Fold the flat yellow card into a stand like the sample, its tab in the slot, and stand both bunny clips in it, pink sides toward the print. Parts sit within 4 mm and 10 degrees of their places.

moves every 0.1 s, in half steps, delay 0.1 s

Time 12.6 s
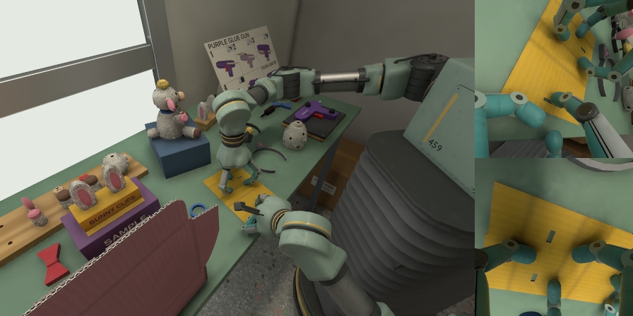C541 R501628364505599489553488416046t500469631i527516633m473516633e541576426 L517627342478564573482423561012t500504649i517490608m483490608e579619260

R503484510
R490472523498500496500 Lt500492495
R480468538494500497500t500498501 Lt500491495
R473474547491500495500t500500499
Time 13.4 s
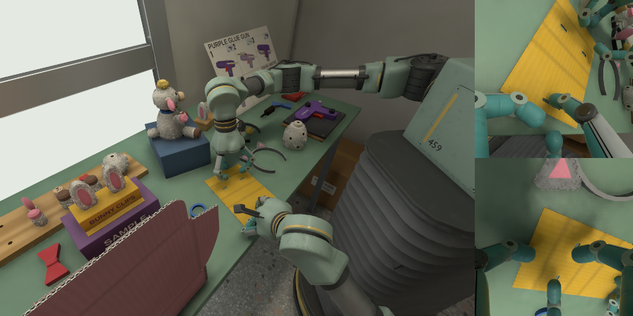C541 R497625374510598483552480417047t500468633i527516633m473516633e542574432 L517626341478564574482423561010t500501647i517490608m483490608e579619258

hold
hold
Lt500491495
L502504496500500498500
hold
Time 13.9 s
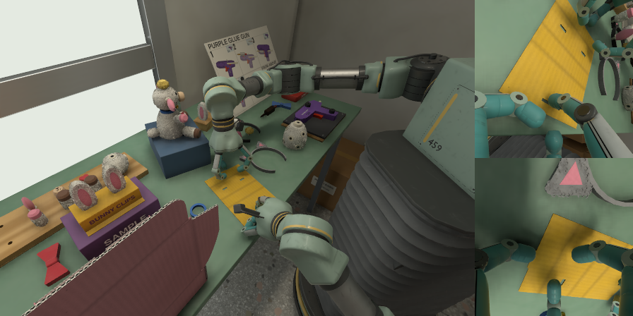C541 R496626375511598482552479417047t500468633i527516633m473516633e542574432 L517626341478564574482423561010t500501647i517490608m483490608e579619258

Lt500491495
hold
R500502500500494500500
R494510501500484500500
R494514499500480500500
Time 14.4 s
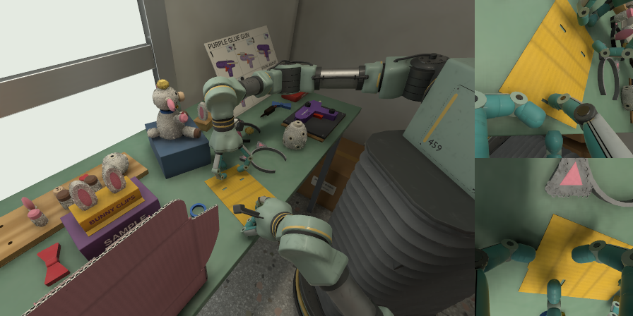C541 R496626375511598482552479417047t500468633i527516633m473516633e542574432 L517626341478564574482423561010t500500647i517490608m483490608e579619258

R499510494
R507504491
R511500489 Lt500491494
R509498489500498498500
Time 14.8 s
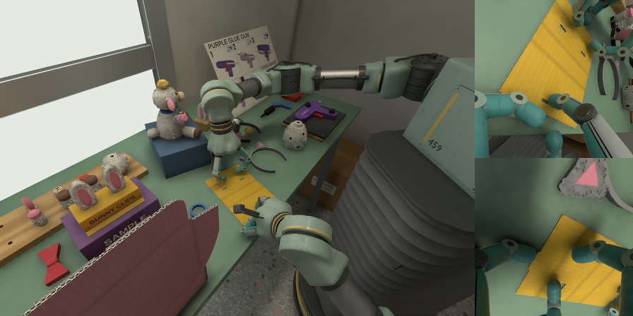C541 R495628375512598483559479422047t500469632i527516633m473516633e542574431 L517626341478564574482423561010t500500647i517490608m483490608e579619258

R507494493498500496500
R506488495495500494500
R504484498493500495500
R504478498491500495500 Lt500492496
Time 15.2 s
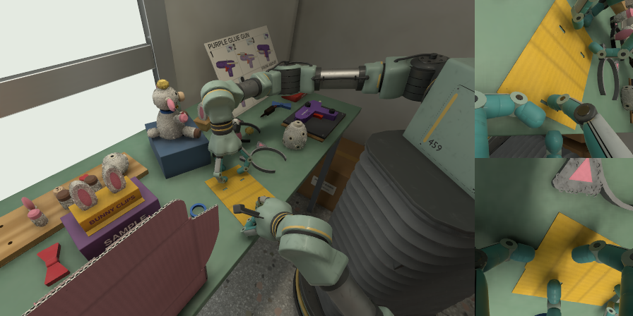C541 R496627374514597482559478423048t500467633i527516633m473516633e542574430 L517626341478564574482423561010t500499646i517490608m483490608e579619258

R502476498491500495500t500502500
R504474498491500493500 Lt500493496
R504474498493500493500t500503499 Lt500493496
R504472496 Lt500494496
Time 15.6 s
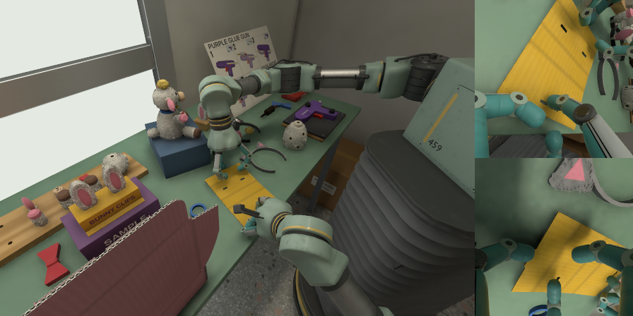C541 R497624374517596478559472424048t500466634i527516633m473516633e541573431 L517626341478564574482423561010t500498646i517490608m483490608e579619258

R505472493 Lt500494497
R507474493498500498500t500503499
R509474491 Lt500495497
R509472491
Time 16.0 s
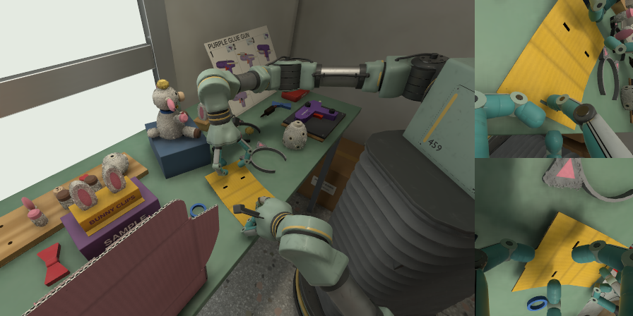C541 R497620373519595476558469424048t500467633i527516633m473516633e541571431 L517626341478564574482423561010t500498646i517490608m483490608e579619258

R509472489 Lt500495497
R511472487t500504499
R511474487 Lt500496498
R512474485t500504500
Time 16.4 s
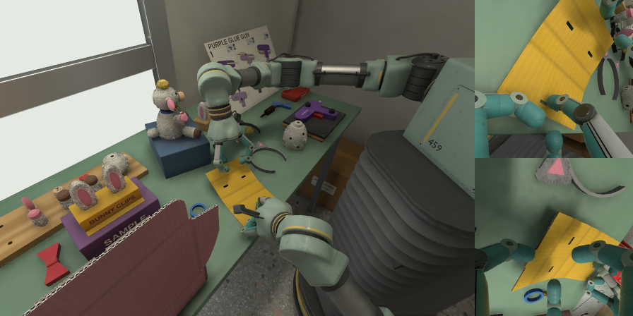C541 R498616372519595475558469425048t500467633i527516633m473516633e541569431 L517626341478564574482423561010t500498646i517490608m483490608e579619258

R514474482
R516474480 Lt500497498
R518474480t500503500
R518476478 Lt500497499
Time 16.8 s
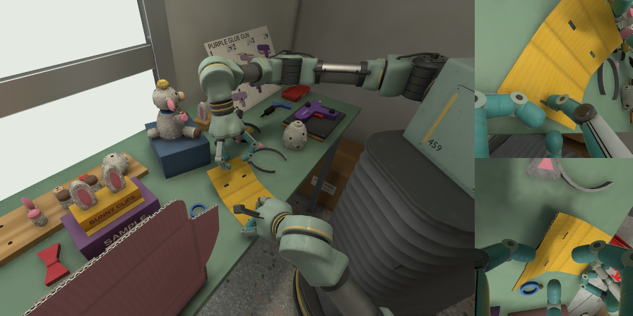C541 R499611370519595475558469424047t500469633i527516633m473516633e541567430 L517626341478564574482423561010t500499646i517490608m483490608e579619258

R518476478t500502501
R511486487500500500500t500501501 L502504500t500497499
R500500502502500502500
R488518517504500504500t500500501
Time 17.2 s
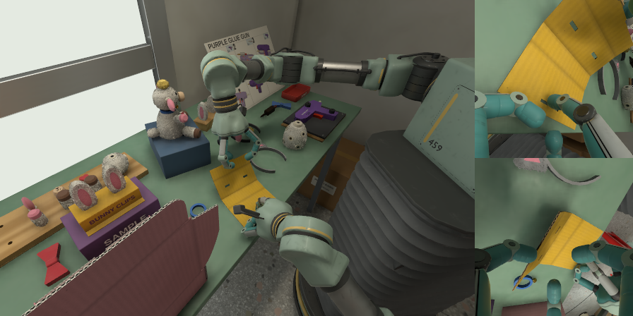C541 R502608367519595475558469424046t500470634i527516633m473516633e540565430 L517626341478564574482423561010t500499646i517490608m483490608e580619258

R477532533504500504500t500499500
R472544537504500504500t500499499 Lt500497499
R474556535504500504500t500499498
R479564528507500505500
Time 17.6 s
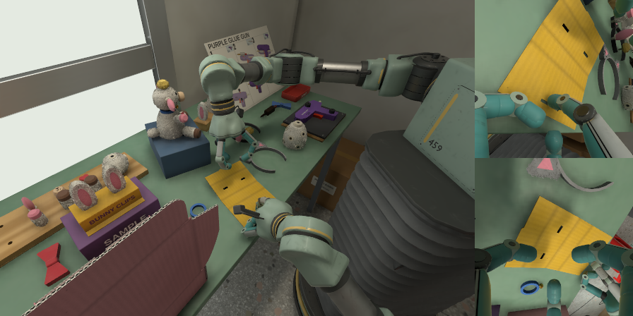C541 R499612371518596477558471424046t500469634i527516633m473516633e541566430 L517626341478564574482423561010t500499647i517490608m483490608e579619258

R488570517507500507500 Lt500498499
R495558509507500507500
R500538504
hold
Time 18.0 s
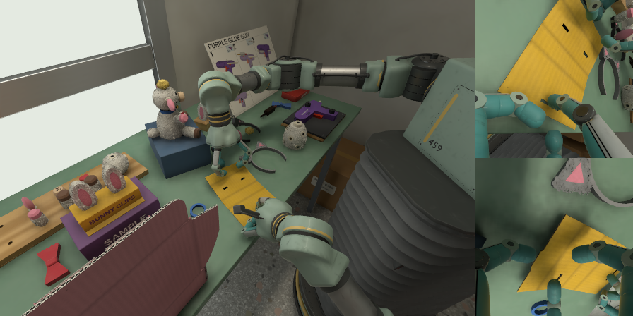C541 R496623375515597481559476423047t500469633i527516633m473516633e541571431 L517626341478564574482423561010t500499647i517490608m483490608e579619258

R502502500
Lt500499499
hold
R502498498 L502506502
R506504495500502498500 L502508502
R509510491498502498500 L502512502
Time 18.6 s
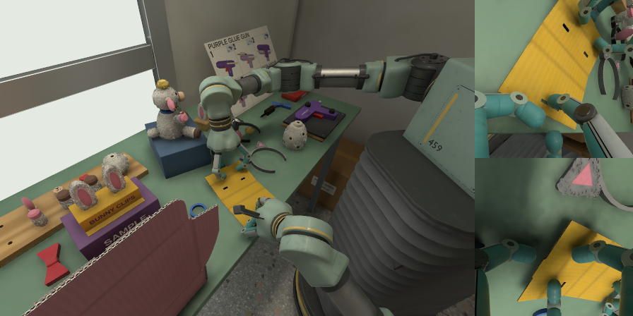C541 R495626375514597482559477423047t500469633i527516633m473516633e541572431 L517626341478564574482423561010t500500646i517490608m483490608e580619258

R515510486500502498500
R514506482502500502500
R512502485513500511500
R509502489524500517500e496500486
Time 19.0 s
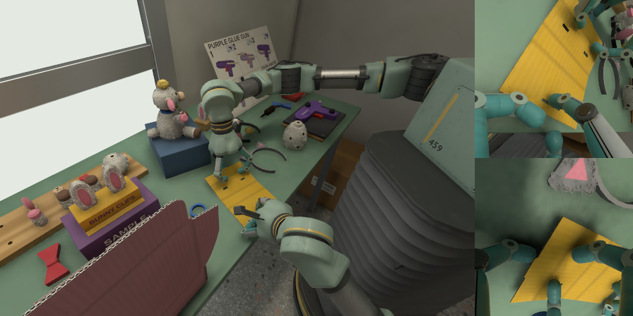C541 R497627373514597482559477422047t500469633i527516633m473516633e542574430 L517626341478564574482423561010t500501647i517490608m483490608e580619258

R507502493528500521500e492494481
R505502493526500521500i501500500m499500500 Lt500497499
R506500495524500519500
R506500495524500517500 Lt500496498
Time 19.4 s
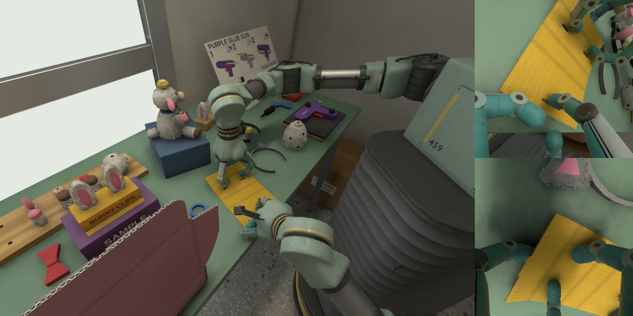C541 R498628372505600493560492420047t500468633i527515632m473515632e541573429 L517626341478564574482423561010t500501647i517490608m483490608e580619258

R506500495524500517500i501501501
R505500493524500517500
R507498493522500516500i501502502m499502502
R507498491522500516500t500503498
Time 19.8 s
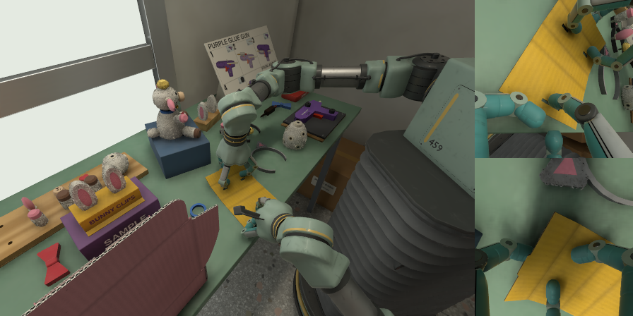C541 R498627372493599508560511420047t500467633i527515631m473515631e540570426 L517626341478564574482423561010t500501647i517490608m483490608e580619258

R509498489526500519500m498503502e488466467 Lt500496499
R511498489530500521500i502503502e485458453 Lt500495499
R514500484528500521500t500504498m498503502e487458453
R514500484524500517500i502504502e489464453 Le503506508
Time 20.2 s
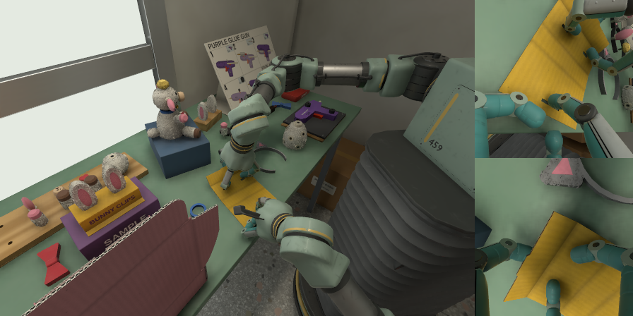C541 R498627371483596522557528423047t500467633i527514632m473515632e538565422 L517626341478563574482423561010t500500647i517490608m483490608e580619258

R516502482m498503502e492476463
R514504484t500504498i502503502e495484472 Le501508508
R514504484495500494500e497490488 Lt500496497
R514502484487500487500t500504499
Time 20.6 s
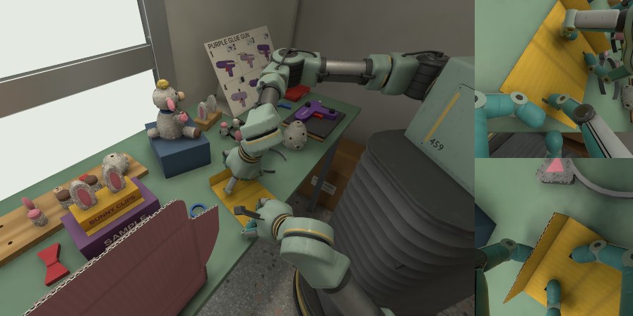C541 R500626369476592531555539426048t500467633i527516633m472516633e536560416 L517626340478563574482423561009t500500647i517490608m483490608e580619258

R513502487480500484500
R509502489478500482500
R507502493478500484500t500502501i500500501m500499500
R506502495478498484500t500502500i496496498m504497498
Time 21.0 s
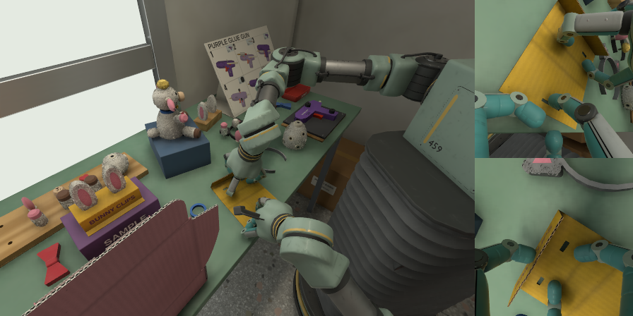C541 R502627366483596523557529423050t500469632i529518634m471518634e537561418 L517626341478563574482423561010t500501647i517490608m483490608e580620259

R506500495474498481500t500504499i493494497m507495497 Lt500495498
R505502493469500477500t500506497i491494495m509494496
R507502493469500477500t500500499i501501499m498501500
R507502493474500479500t500499500i504503501
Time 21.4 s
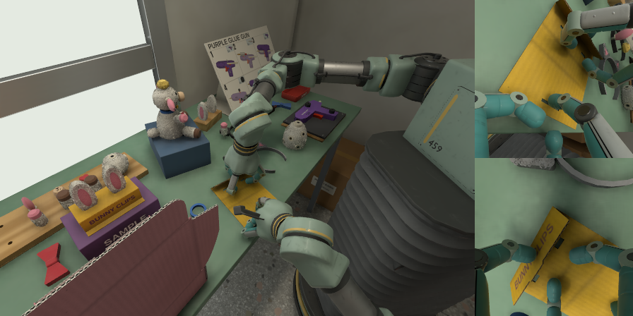C541 R503627365493599509560512421040t500469632i523513632m477514631e538564423 L517626341478563574482423561010t500500647i517490608m483490608e580620259

R507500493480500484500
R506498495485500488500t500500501 L502512502
R500486502487500489500
R495470511487500489500t500502500
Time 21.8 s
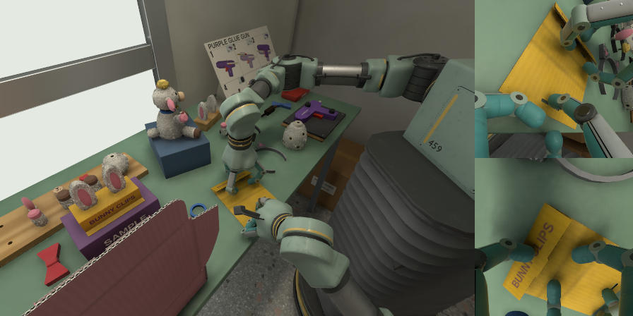C541 R504627364503600497560496420048t500466633i527516632m473516632e539567426 L517626341478563574482423561010t500500647i517490608m483490608e580620259

R488452517
R483444524494500497500t500502500
R481462526t500502500
R481488528t500501500 Lt500494497
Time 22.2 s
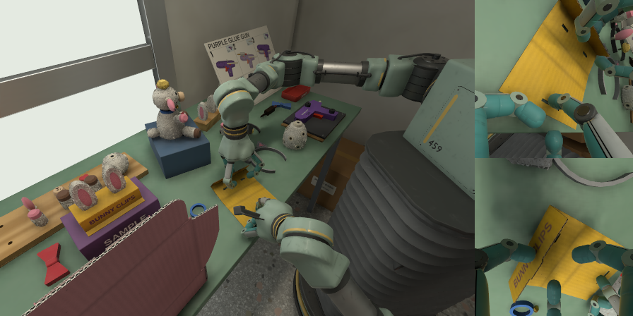C541 R503621366507599491560488421047t500468633i527516633m472516632e540565428 L517626341478563574482423561010t500500647i517490608m483490608e580620258

R486522520
R491542513t500499500
R497538506
R500522502
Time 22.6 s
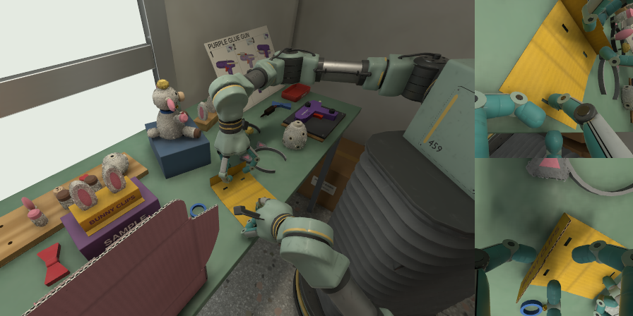C541 R500622369508599490560488421047t500469633i527516633m472516632e540565429 L517626341478563574482423561010t500500647i517490608m483490608e580620258

hold
hold
hold
hold
hold
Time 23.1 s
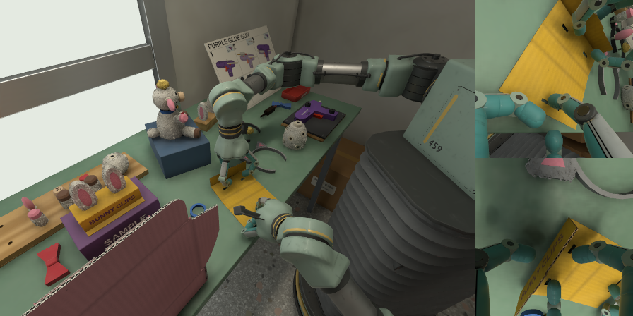C541 R500625370507599490560488421047t500468633i527516633m472516632e540567430 L517626341478563574482423561010t500500647i517490608m483490608e580620258

hold
R500498502
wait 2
R497502488
R495504476 Lt500493496
R499506472
R505502475t500498502i502501502m499501502
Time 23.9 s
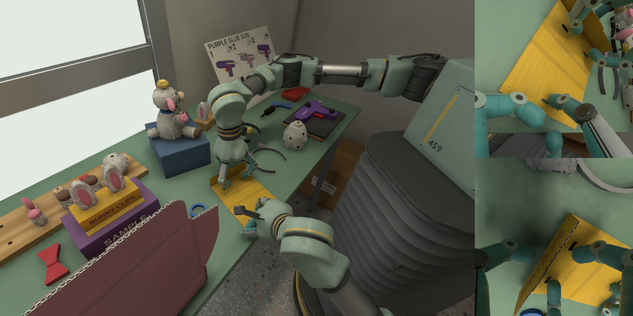C541 R499626367507599490560488421047t500468633i527516633m472516632e540567428 L517626341478563574482423561010t500500647i517490608m483490608e580620258

R510492483
R512482485
R511472487t500500499
R513468487t500499501i502501502m498501502
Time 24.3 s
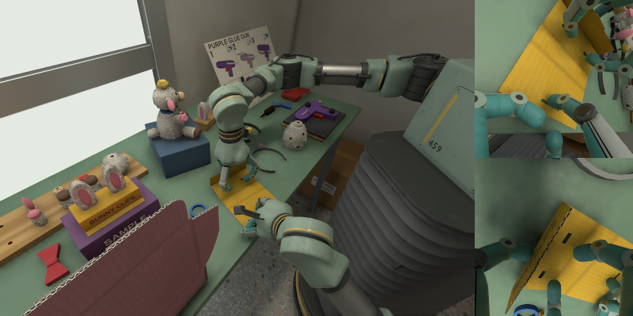C541 R500625365507599490560488421051t500466635i529517634m471517634e539567426 L517626341478563574482423561010t500500646i517490608m483490608e580620259

R512468485t500500501
R512470485t500501501 Lt500494497
R514470482
R516470480t500503499
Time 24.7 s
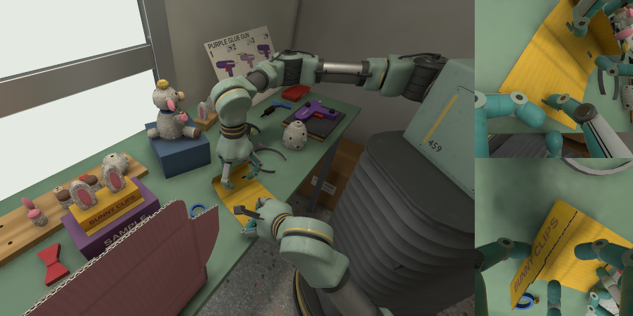C541 R502620362507599490560488421056t500463636i530518636m470518636e539564425 L517626341478563574482423561010t500500646i517490608m483490608e580620259

R518474480t500504498
R518476478t500505498
R518480478
R520484478t500504499
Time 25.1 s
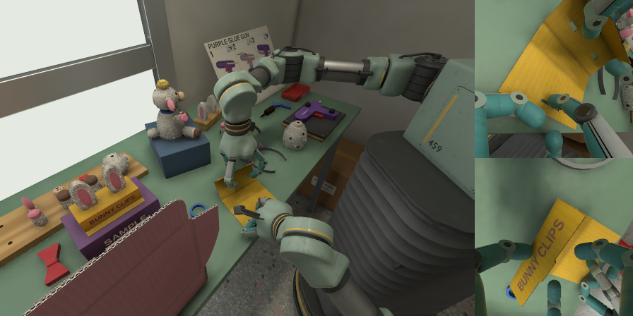C541 R504616359507599490560488421055t500465635i530518636m470518636e538562424 L517626341478563574482423561010t500500646i517490608m483490608e580620259

R519488476
R519490476t500503500
R514492482 Lt500494497
hold
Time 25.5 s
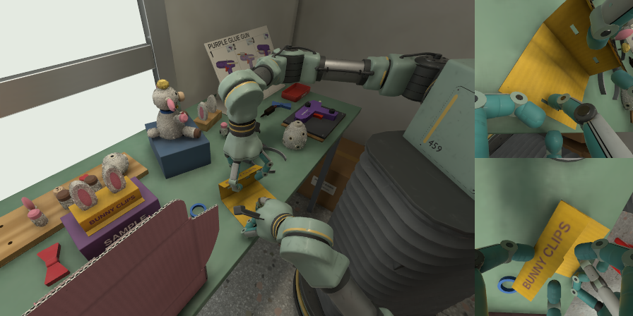C541 R507613355507599491560488421053t500467635i530518636m470518636e538561422 L517626341478563574482423561009t500500647i517490608m483490608e580620259

Rt500501500
hold
hold
R500508502t500496504i505503507m495503507
R500520502
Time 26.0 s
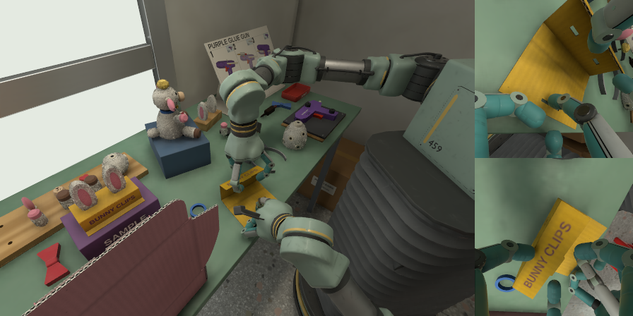C541 R508613355507599490560488421053t500467635i530518636m469518636e538560422 L517626341478563574482423561010t500500647i517490608m483490608e580620259

R502532500t500498504m496502506
R504544498t500500502
R507556493
R505550493 Lt500493497
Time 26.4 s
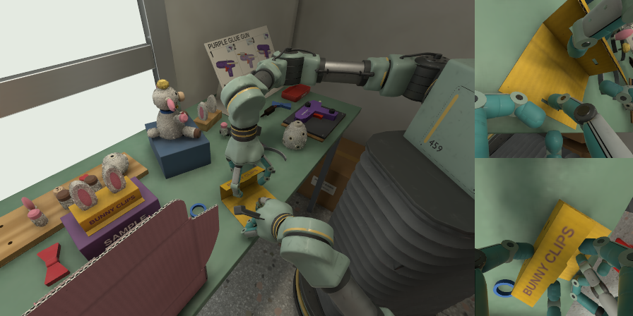C541 R508618355507599491560488421063t500465639i536521643m464521643e538562422 L517626341477563574482423561010t500500647i517490608m483490608e580620259

R507524491
R509506491t500502499
R511490489t500502499
R513482487t500502501
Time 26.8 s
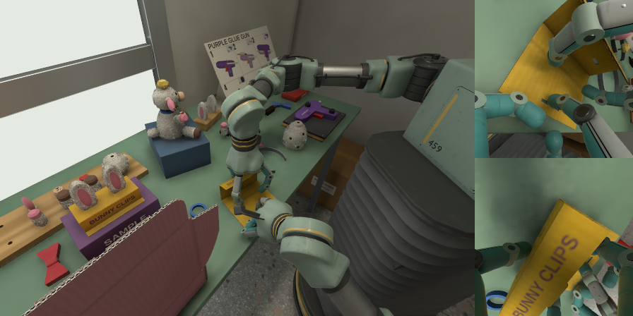C541 R508622354507599490560488421064t500463639i535521643m464521643e538566421 L517626341478563574482423561010t500500647i517490608m483490608e580620258

R514474484
R514472484t500502502
R514472482t500502501
R513476487t500503501
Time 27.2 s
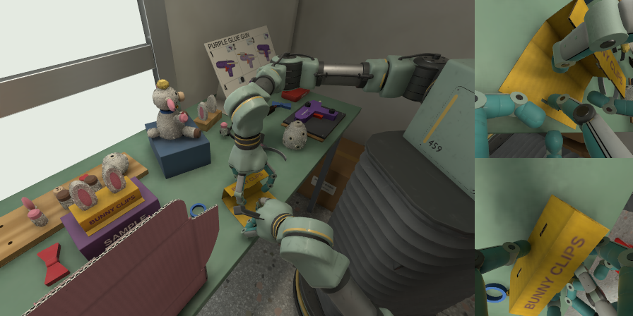C541 R510619351507599490560488421065t500461642i535521643m464521643e537565420 L517626341478563574482423561010t500500647i517490608m483490608e580620258

R500490502 Lt500494496
R485502524
R472510539t500503500
R467510546t500502500 L502510502498498498500
